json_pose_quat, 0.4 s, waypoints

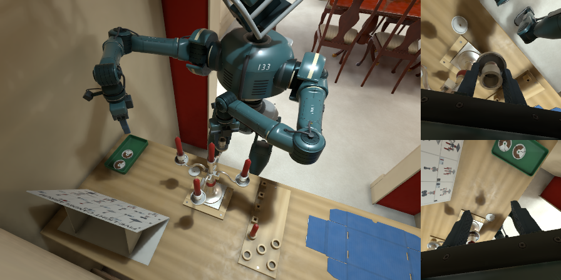R 437 -339 361, 0 -1 -100, -74 -67 1, 66. L 272 -18 237, 5 0 -100, -58 81 -2, 38. Base. Camera 840 176 961, -59 -26 -77, -41 91 1
{"right": {"position": [0.437, -0.339, 0.361], "rotation": [0.004, 0.914, -0.407, 0.000], "gripper": 0.066}, "left": {"position": [0.272, -0.018, 0.237], "rotation": [0.022, -0.304, 0.952, -0.005], "gripper": 0.038}, "base": [0.000, 0.000, 0.000]}

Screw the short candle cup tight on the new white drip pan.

{"right": {"position": [0.437, -0.340, 0.360], "rotation": [0.003, 0.916, -0.401, 0.001]}, "left": {"rotation": [0.022, -0.409, 0.912, -0.010], "gripper": 0.021}, "base": [-0.001, 0.000, 0.000]}
